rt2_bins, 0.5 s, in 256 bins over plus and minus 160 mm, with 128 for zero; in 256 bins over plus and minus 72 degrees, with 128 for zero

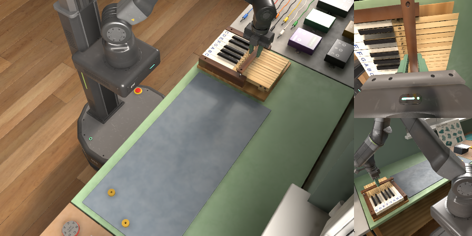R 524 307 109, 0 1 -100, 100 1 0, 23. Base. Camera 918 -766 1258, -33 45 -83, 81 59 -1

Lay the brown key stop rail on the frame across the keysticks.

0 127 128 125 128 128 129 255 128 128 128
